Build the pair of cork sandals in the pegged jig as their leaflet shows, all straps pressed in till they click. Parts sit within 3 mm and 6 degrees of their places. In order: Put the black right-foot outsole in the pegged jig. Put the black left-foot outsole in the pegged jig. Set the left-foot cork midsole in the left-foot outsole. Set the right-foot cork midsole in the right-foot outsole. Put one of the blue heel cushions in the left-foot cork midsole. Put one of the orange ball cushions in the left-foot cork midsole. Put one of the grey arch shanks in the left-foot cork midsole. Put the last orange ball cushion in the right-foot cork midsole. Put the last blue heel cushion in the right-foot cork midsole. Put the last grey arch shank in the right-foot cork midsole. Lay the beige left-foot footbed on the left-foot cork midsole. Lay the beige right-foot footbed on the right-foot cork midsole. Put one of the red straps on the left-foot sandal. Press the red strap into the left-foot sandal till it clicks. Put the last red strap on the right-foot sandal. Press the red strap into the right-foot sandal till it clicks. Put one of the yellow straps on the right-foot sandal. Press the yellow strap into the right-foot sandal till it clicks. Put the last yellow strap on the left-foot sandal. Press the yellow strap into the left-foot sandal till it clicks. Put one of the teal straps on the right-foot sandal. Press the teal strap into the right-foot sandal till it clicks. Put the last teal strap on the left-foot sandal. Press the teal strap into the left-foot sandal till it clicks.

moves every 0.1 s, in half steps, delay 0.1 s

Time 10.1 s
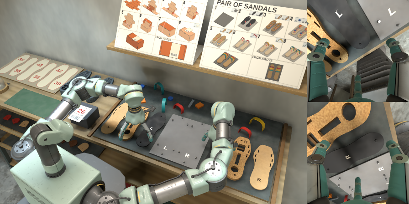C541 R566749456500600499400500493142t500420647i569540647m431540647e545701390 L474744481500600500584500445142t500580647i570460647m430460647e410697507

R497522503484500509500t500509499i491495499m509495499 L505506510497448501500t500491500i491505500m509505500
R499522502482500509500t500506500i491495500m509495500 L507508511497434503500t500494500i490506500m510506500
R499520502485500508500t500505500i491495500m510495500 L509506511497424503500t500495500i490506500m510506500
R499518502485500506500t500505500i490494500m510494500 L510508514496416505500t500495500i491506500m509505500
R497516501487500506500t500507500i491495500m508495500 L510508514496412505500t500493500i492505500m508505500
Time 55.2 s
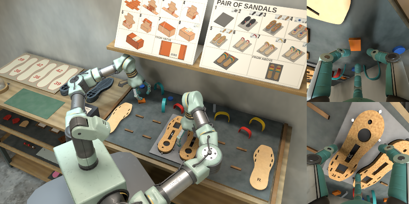C541 R537751477501600501408500538110t500437647i555531647m445532646e544703407 L478753568532595504440517578045t500533646i525485646m475485646e397717539

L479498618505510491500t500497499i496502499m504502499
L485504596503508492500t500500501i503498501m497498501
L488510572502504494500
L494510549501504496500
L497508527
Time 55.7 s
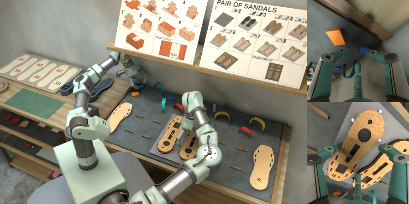C541 R537751477501600501408500538110t500437647i555531647m445532646e544703407 L473754593538592503447520582041t500530647i524486646m476486646e404716540

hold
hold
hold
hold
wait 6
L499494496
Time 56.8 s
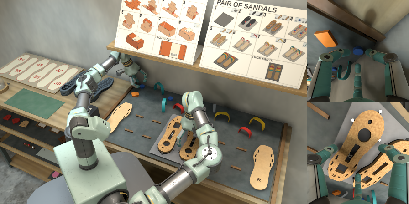C541 R537751477501600501408500538110t500437647i555531647m445532646e544703407 L473755597539592503448520583043t500530647i526485646m474485646e407716541

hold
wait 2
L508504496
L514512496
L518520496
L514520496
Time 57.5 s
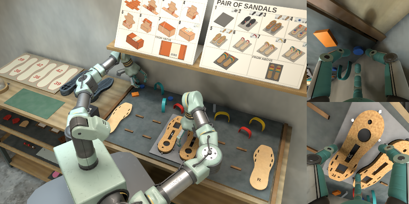C541 R537751477501600501407500538110t500437647i555531647m445532646e544703407 L474756596539592503448519583043t500530647i526485646m474485646e408717541

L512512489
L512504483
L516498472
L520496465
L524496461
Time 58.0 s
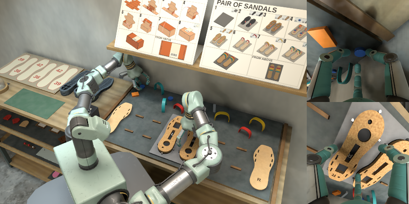C541 R537751477501600501407500538110t500437647i555531647m445532646e544703407 L477759595539592503448520583043t500530647i526485646m474485646e408718541

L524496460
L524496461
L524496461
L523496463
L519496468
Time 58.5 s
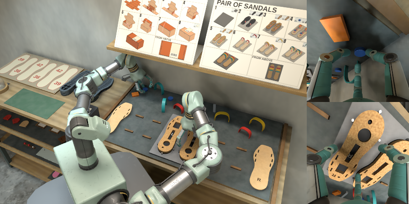C541 R537751477501600501408500538110t500437647i555531647m445532646e544703407 L482759587539592503447519583043t500530647i526485646m474485646e406719541

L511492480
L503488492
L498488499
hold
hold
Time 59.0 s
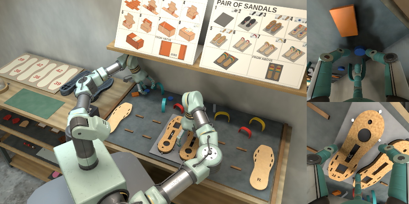C541 R537751477501600501408500538110t500437647i555531647m445532646e544703407 L484758584539592503447519583043t500530647i526485646m474485646e406719541

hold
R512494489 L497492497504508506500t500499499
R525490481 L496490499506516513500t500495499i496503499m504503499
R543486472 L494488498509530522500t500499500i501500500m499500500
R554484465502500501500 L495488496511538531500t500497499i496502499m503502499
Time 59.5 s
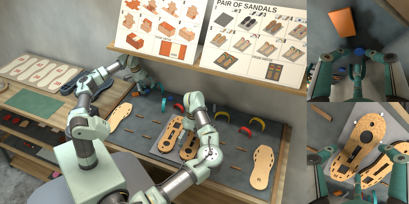C541 R540751476501600501407500538110t500437647i555531647m445532646e545703406 L484757584535593503451516586040t500528646i524486646m476486646e407719541

R561484462 L497490497511546537500t500502501i501499501m499499501
R562484460 L501492498508548539500
R557484462 L506498500506546538500t500502501
R549486468 L510500501504540533500
R530490479 L510502501502532526500
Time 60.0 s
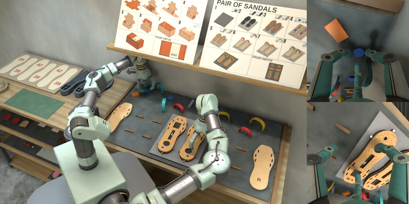C541 R552748468500600501407500538110t500437647i555531647m445532646e549701398 L483757584511599501479501598041t500529647i525486647m475485647e420712541

R515494488 L508502501500522519500
hold
L501500498500506506500
hold
hold
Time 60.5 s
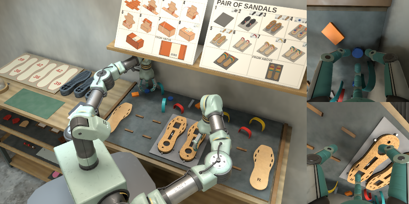C541 R555747467500600501407500538110t500437647i555531647m445532646e550700396 L485758585500600500492500600042t500529647i525486647m475485647e431708539

hold
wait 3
L496504499
L494512500
L494516500
L496516499
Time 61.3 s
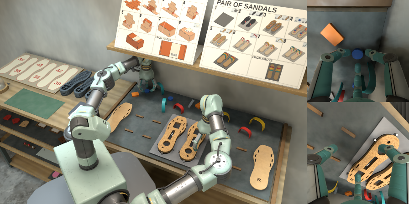C541 R555747467500600501407500538110t500437647i555531647m445532646e550700396 L484759585500600500492500600042t500529647i525486647m475485647e431709539

hold
L499504496
hold
hold
hold
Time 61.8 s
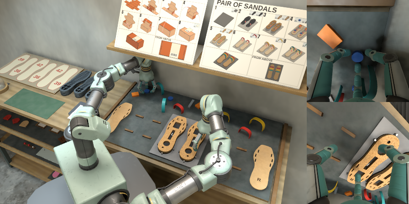C541 R555747467500600501407500538110t500437647i555531647m445532646e550700396 L484762585500600500492500600042t500529647i525486647m475485647e431710539

Lt500495500i496502500m504502500
Lt500487500i489506500m511506500
Lm511506500
Lt500496498i496503498m504503498
Lt500495497i492505496m508505496
hold
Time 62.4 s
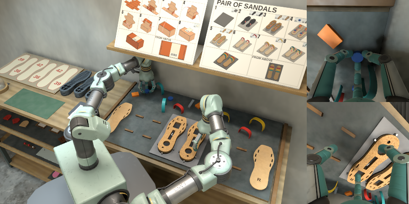C541 R555747467500600501407500538110t500437647i555531647m445532646e550700396 L484762585500600500492500600027t500521647i519489647m481489647e430710539

Li493504497m507504497
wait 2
L499486489
L501478479
L505472460501500498500
L508472437
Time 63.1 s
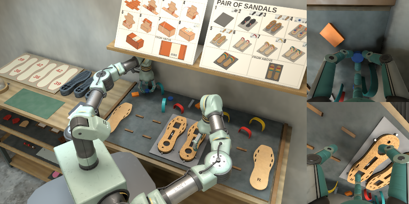C541 R555747467500600501407500538110t500437647i555531647m445532646e550700396 L484760584500600500492500600026t500520646i518490647m481489646e430710539

L514474414499502497500
L517476394
L519484374499502497500
L520488359
L519494350499502497500
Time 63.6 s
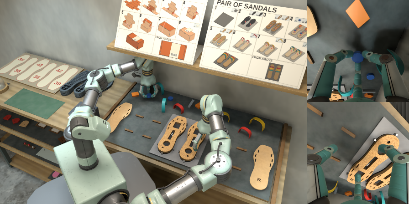C541 R555747467500600501407500538110t500437647i555531647m445532646e550700396 L488756564502600500493500600026t500520646i518490647m481489646e422710540

L520494346
L524494346
L532488348
L538486350
L540482351
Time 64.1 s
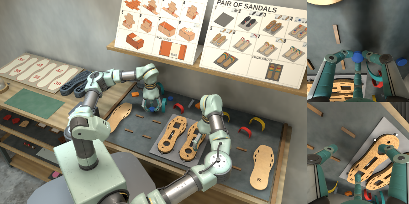C541 R555747467500600501407500538110t500437647i555531647m445532646e550700396 L493755533502600500494500600026t500520646i518490647m481489646e422712540

L542482351
L543480352499498502500
L543482352
L543484354
L540486362499498502500
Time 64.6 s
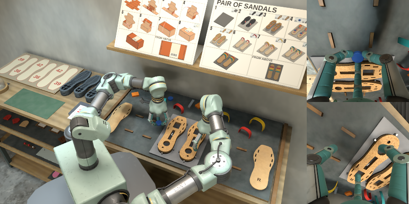C541 R555747467500600501407500538110t500437647i555531647m445532646e550700396 L502752503502600500493500600026t500520646i518490647m481489646e440712537

L536490373
L532496393
L526502410
L519508432
L512510451
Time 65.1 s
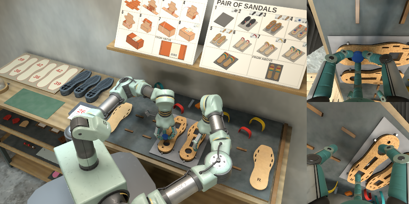C541 R555747467500600501407500538110t500437647i555531647m445532646e550700396 L509751479501600500492500600026t500520646i518490647m481489646e461712528

L507508473
hold
hold
hold
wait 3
L498498499
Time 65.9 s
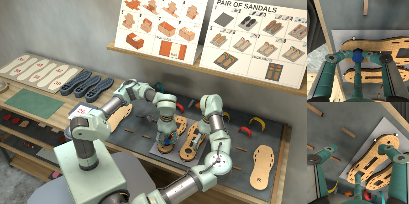C541 R555747467500600501407500538110t500437647i555531647m445532646e550700396 L510752475501600500492500600026t500520646i518490647m481489646e466714525

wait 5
L496502501495500490500
L495508503490500480500
L492512504490500480500
L495510503
L496506501
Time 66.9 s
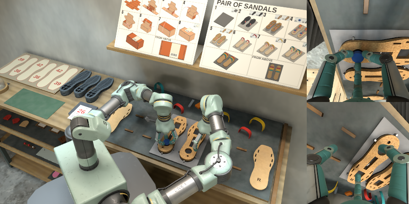C541 R555747467500600501407500538110t500437647i555531647m445532646e550700396 L510754475509600496492505600026t500520646i518490647m481489646e462718528

L496502499501500503500
L499502497506500513500
L501504496510500520500
L503504497510500520500
L501504496
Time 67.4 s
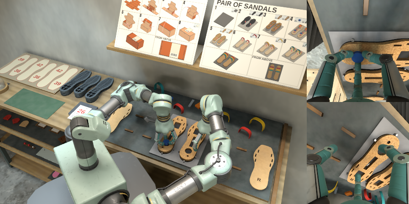C541 R555747467500600501407500538110t500437647i555531647m445532646e550700396 L509755476506600497492503600026t500520646i518489646m481489647e463718527

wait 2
Lt500496499i496503498m505503498
Lt500499499i498501499m502501499
Lt500501500i501500500m499500500
Lt500502500i502499500m498499500
L499502497t500504500i503498500m497498500
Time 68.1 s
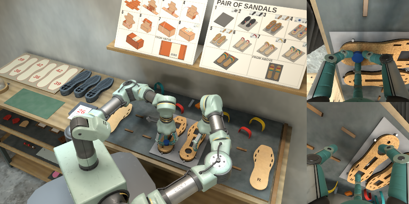C541 R555747467500600501407500538110t500437647i555531647m445532646e550700396 L510755475501600500492500600027t500521646i519489646m480489646e465715526

Li503498500m497498500
hold
Lt500503501i503498501m497498501
Lt500503501i503498501m497498501
Lt500504501i503498501m497498501
Li503498501m497498501
L498494499m497498501
L498488499t500503501m497498501
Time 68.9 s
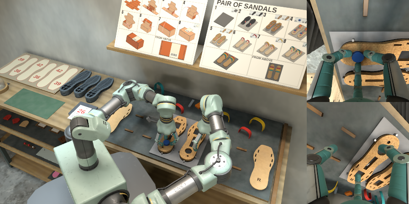C541 R555747467500600501407500538110t500437647i555531647m445532646e550700396 L510755475501600500492500600034t500525646i521488646m478487646e465716525

L498480499i502498501
L499474497t500499500i500500501m501500500
Li499501500m502501500
hold
hold
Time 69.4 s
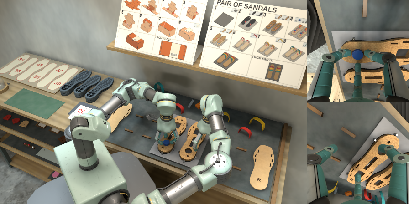C541 R555747467500600501407500538110t500437647i555531647m445532646e550700396 L509752475500600500492500600037t500526647i523487647m477486647e465713525

hold
L499496497t500495500i496503500m505503500
hold
Lt500495500i496502500
L499496497t500495500i495502500m505503500
Lt500495500i495502500m505503500
L501494498t500495500i495503500m505503500
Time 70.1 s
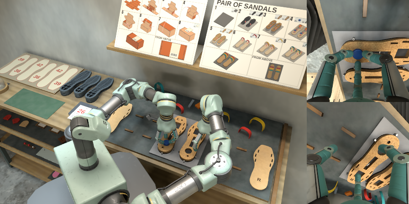C541 R555747467500600501407500538110t500437647i555531647m445532646e550700396 L510752475500600500492500600025t500520647i518490647m482490647e465713525

Lt500495500i495503500m505503500
Lt500495500i495503500m505503500
L499496496t500495500i495503500m505503500
Lt500495500i495503500m505503500
L499502496t500495500i495503500m505503500
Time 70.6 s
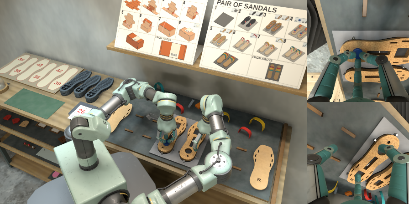C541 R555747467500600501407500538110t500437647i555531647m445532646e550700396 L510751475500600500492500600009t500512647i511493647m489494647e466712525

L499508497t500495500i495503500m505503500
L499514497t500495500i495503499m504503499
L498516499t500496498i495503497m506503497
L498520499t500495497i493504496m507504496
L498526499
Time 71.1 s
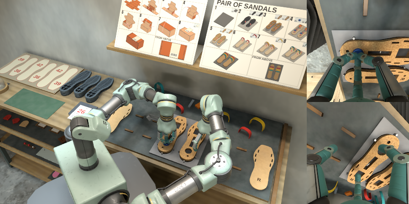C541 R555747467500600501407500538110t500437647i555531647m445532646e550700396 L510752475501600500492500600000t500507648i507496647m493496648e466713525

L498530499t500492496i489506494m511507494
L498534499t500488494i485509491m516510490
L497534501
L496530501i485509491
hold
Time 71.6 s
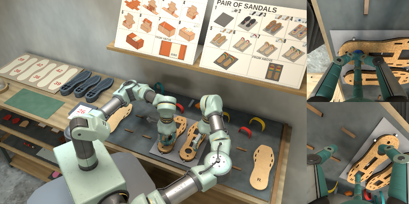C541 R555747466500600501407500538110t500437647i555531647m445532646e550700397 L510755475501600500492500600000t500507646i506497646m495497647e466716525

L496524501
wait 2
L496512501t500490495i487507492m513508492
R500498500 L496500501t500499497i496502496m504502496
L496484501t500508499i506496499m494496499
L496466499t500511500i509494500m490494500
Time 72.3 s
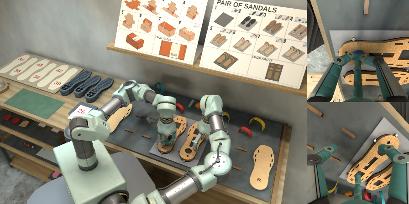C541 R555747466500600501407500538110t500437647i555531647m445532646e550700397 L510755475501600500492500600000t500507646i506497646m495497647e466716525

L496444499
L497436497
L499440497i503499501
L499452497
L499470497
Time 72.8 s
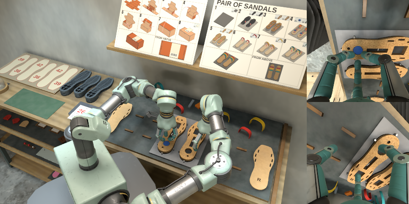C541 R555747467500600501407500538110t500437647i555531647m445532646e550700396 L510746475500600500492500600019t500518646i515491646m485491646e466708525

L499484497
hold
hold
hold
L493504515500502500500t500509500i507495500m492496500
L485510533500504500500t500515500i513492500m487493500
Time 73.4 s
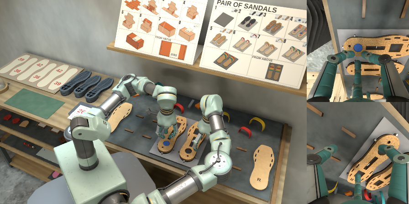C541 R555747467500600501407500538110t500437647i555531647m445532646e550700396 L510742475500600500492500600019t500518646i516491647m485491647e466705524

L474516559500506500500t500513500
L466518577500510500500i508496500
L459520598500512500500
L452522612502514501500e400512547
L447522626502516501500e390516545
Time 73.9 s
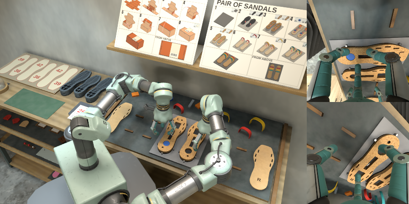C541 R555747467500600501407500538110t500437647i555531647m445532646e550700396 L505746487500600500497500600048t500532646i528484647m472484647e455707531

Re501510504 L445522631502518501500e384512537
L444522635502518501500
L443524637502518501500
R499498497502500501500 L443522637502516501500
L443522637502518501500
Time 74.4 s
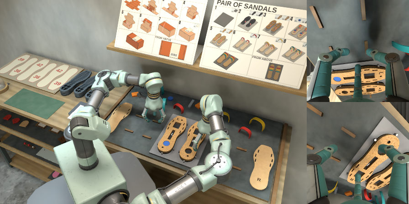C541 R555747467500600501407500538110t500437647i555531647m445532646e550701397 L494751515500600500510500600048t500532646i528484647m472484647e431709539

L444518635503518499500
L445516633503518499500
L447510626500516500500
L451504614500514500500
L459502598500512500500
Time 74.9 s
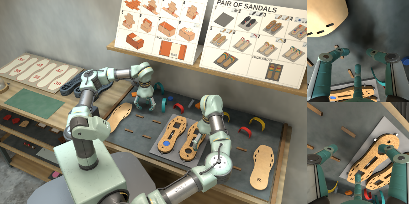C541 R555747467500600502408499538110t500437647i555531647m445532646e550701396 L483756543500600500522500598049t500532646i528484647m472484647e413710541

L467502580502512501500
L476508559
L482510540502506501500
L490508522
L496504507500502500500
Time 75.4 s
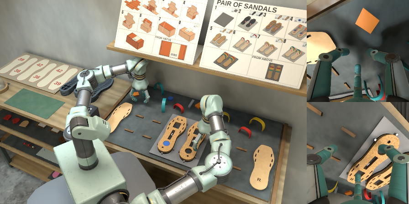C541 R555747467500600502408499538110t500437647i555531647m445532646e550701396 L476757560500600500529500596049t500532646i528484647m472484647e409709541

hold
hold
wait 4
L501494496
hold
hold
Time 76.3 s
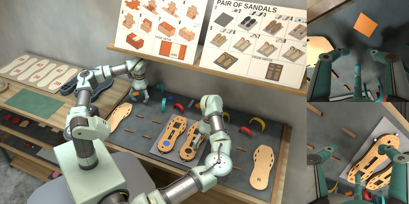C541 R555747467500600502408499538110t500437647i555531647m445532646e550701396 L476758562500600500530500595049t500532646i528484647m472484647e409710541

hold
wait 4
L490494511
L480488527
L468484546
L460484556503498499500
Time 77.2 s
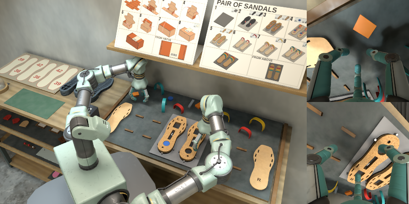C541 R555747467500600502408499538110t500437647i555531647m445532646e550701396 L475758563500600500530500595049t500532646i528484647m472484647e409709541

L457488557
L459496554
L468504540500500500500
L478510527
L487510513
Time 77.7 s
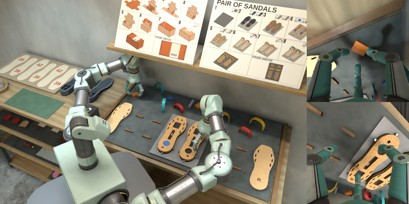C541 R555747467500600502408499538110t500437647i555531647m445532646e550701396 L467756575500600500529499596049t500532646i528484647m472484647e406709540

hold
hold
hold
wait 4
L502504501500502500500
L503510503
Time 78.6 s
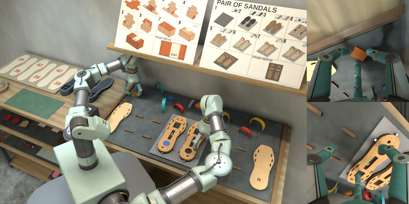C541 R555747467500600502408499538110t500437647i555531647m445532646e550701396 L466758577500600500529500596049t500532646i528484647m472484647e405709540

L503516503
L501514503
L500510500
hold
hold
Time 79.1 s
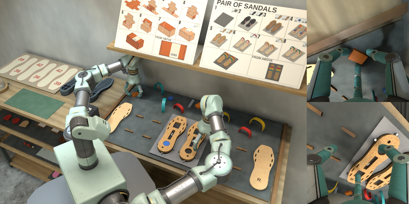C541 R555747467500600502408499538110t500437647i555531647m445532646e550701396 L466762578500600500530500595049t500532646i528484647m472484647e406711540

L499496496
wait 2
Lt500492500i492504500m507504500
Lt500489500i489506500m510506500
Lt500488500m511506500
Lt500498499i496502498m504502498
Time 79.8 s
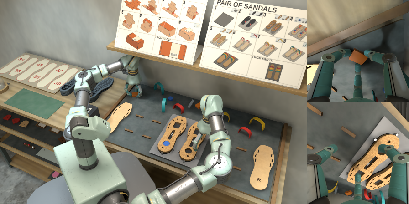C541 R555747467500600502408499538110t500437647i555531647m445532646e550701396 L466762578500600500530500595036t500525647i522487647m477487647e406711540

Lt500496497i493504496m507504496
hold
Li495503498m505504498
Li496502498
hold
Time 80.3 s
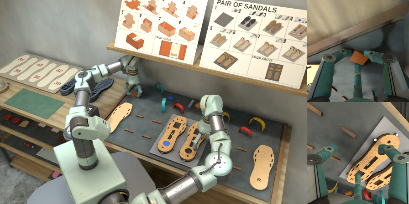C541 R555747467500600502408499538110t500437647i555531647m445532646e550701396 L466762578500600500530500595033t500525646i520488646m478487646e406711540

Lm505504498
hold
hold
L503486491500498500500
L508478482500496500500
L521472463500490500500i497503499m504505498
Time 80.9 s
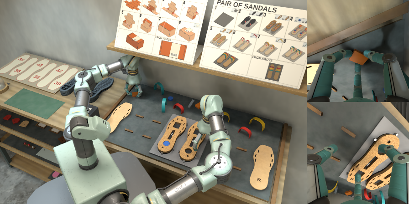C541 R555747467500600502408499538110t500437647i555531647m445532646e550701396 L466761577500600500530500595033t500525646i520488646m478487646e406711540

L533474446500484500500
L547476423501476498500
L560480404503470497500
L571486384503464497500
L579488372501460496500
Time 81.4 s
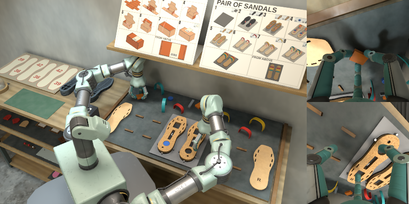C541 R555747467500600502408499538110t500437647i555531647m445532646e550701396 L475757564501600501515498599034t500526646i521488646m478487646e408710540

L586488364501456496500
L592488364499454496500
L601484369499452497500
L607480376496452499500
L614476382496452501500m504506498
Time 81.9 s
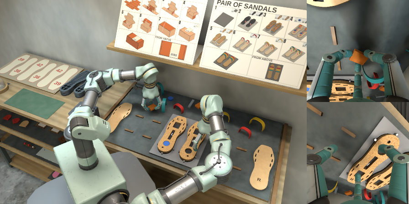C541 R555747467500600502408499538110t500437647i555531647m445532646e550701396 L494755537503600503484498599034t500526646i521488646m478487646e421711541

L612474386496454501500
L605478394497458501500
L594482403497462501500
L579490415497468501500t500496499i499501500m504504498
L566498429497474501500i501501500m503503498
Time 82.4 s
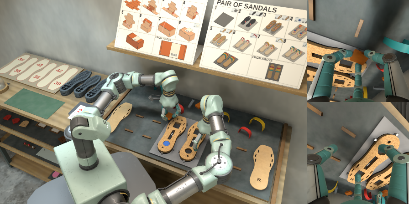C541 R555747467500600502408499538110t500437647i555531647m445532646e550701396 L516751515501600501454499589034t500526646i520488646m477488646e448710534

L549506447497482501500
L534510461497488501500
L518508477500492500500
hold
hold
